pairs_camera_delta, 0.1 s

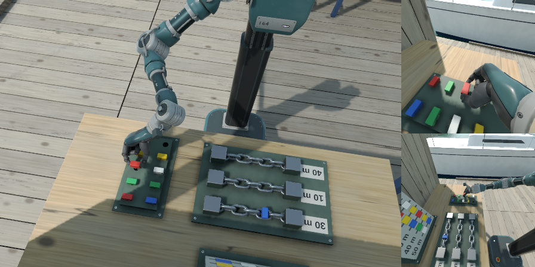R -222 99 1013, -12 89 45, -99 -15 3, 16, tips 15 25 124, 15 68 125, 6 44 66, -10 41 58, -21 40 53. Base. Camera 986, 5 -52 -85

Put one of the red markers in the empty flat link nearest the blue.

position x=+22 y=-7 z=-30 rotation rx=-6.8 ry=-3.6 rz=-4.9 grip=-15 thumb thumb_x=+1 thumb_y=+17 thumb_z=-5 index index_x=+2 index_y=-17 index_z=-5 middle middle_x=+0 middle_y=+0 middle_z=-2 ring ring_x=+0 ring_y=+1 ring_z=-1 little little_x=+0 little_y=+1 little_z=-2 | base forward=+0 left=+0 turn_left=+0.0
